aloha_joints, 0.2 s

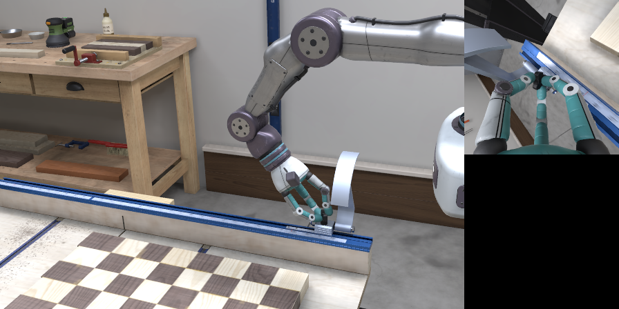R joints 5 80 68 73 -4, 355 -27 106, -65 6 -76, 76 0 -65, 12, tips 0 -17 124, 6 4 122, -12 7 123. Torso joints 861. Camera 114 928 675, 37 -84 -41, -92 -38 -5
[0.090, 1.389, 1.189, 1.271, -0.065, 0.10, 0.000, -0.017, 0.124, 0.006, 0.004, 0.122, -0.012, 0.007, 0.123, 0.861]

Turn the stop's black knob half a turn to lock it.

[0.094, 1.402, 1.165, 1.288, 0.471, 0.00, 0.000, 0.001, 0.115, -0.010, -0.008, 0.111, 0.002, -0.002, 0.113, 0.861]
